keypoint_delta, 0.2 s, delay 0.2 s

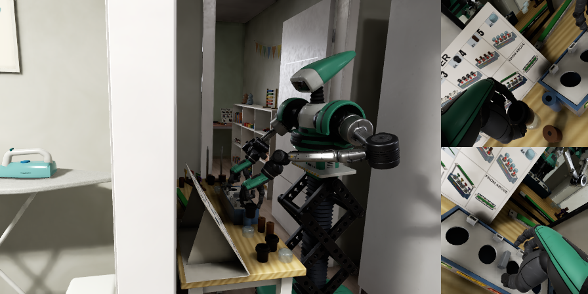R 95 441 1373, 0 100 0, -98 0 -19, 38, tips 15 12 124, 15 86 125, 6 44 67, -10 42 58, -22 42 53. L 129 429 1128, 0 100 0, 100 0 -9, 27, tips 15 -17 124, 16 -75 126, 6 -44 64, -10 -41 57, -22 -41 52. Base. Camera 549, 0 18 98, 100 -3 0

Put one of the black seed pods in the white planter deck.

R470487573506497528489499528t500493500i500502500m500500506r500498507l501498506 L487467595484500495515500503t501482497i502517497m500499499r500500500l500499499 B500500500
